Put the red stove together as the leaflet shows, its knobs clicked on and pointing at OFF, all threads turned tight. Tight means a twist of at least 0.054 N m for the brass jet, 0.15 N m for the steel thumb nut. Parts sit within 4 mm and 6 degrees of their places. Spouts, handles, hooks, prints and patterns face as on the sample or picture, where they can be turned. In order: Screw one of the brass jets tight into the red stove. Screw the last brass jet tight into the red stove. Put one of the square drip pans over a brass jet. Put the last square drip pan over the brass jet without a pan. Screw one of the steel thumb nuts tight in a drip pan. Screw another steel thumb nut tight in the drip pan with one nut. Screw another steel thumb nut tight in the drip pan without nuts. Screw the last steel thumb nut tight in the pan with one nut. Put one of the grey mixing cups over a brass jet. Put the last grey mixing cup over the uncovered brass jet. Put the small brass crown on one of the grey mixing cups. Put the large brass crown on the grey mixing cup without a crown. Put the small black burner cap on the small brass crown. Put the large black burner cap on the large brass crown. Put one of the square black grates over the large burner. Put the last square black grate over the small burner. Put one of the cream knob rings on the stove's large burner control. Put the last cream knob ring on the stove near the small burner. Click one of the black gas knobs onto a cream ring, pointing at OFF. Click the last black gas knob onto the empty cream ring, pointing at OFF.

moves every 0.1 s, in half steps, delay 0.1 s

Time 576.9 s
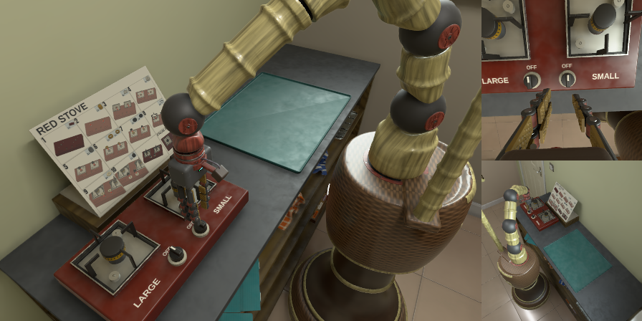C543 R470654373499600499553501585043e555531405

R514434457499500498540
R511452463499500498534
R507478477
R505496488500500500500
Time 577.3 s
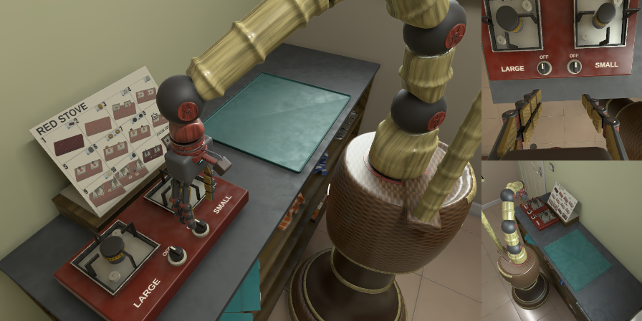C543 R472642364499600499553501585079e560527403

hold
hold
R504496502
hold
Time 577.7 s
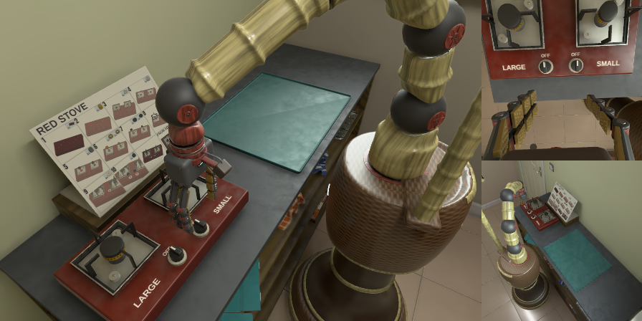C543 R472642363499600499553501585090e560527403

hold
hold
hold
hold
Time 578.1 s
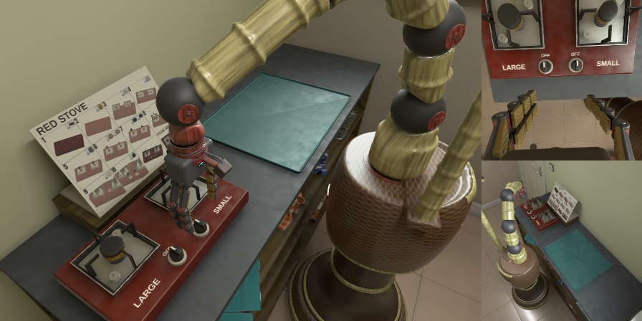C543 R473642363499600499553501585090e560527403

hold
hold
hold
hold
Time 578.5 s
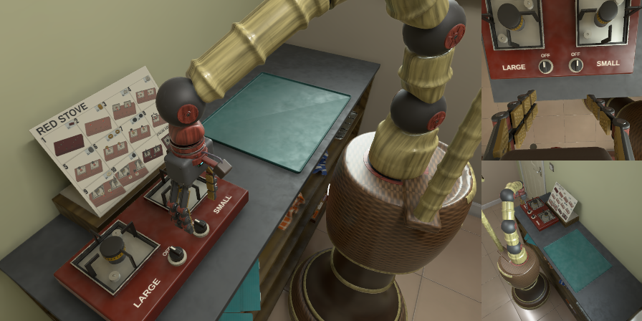C543 R473642363499600499553501585090e560527403

done
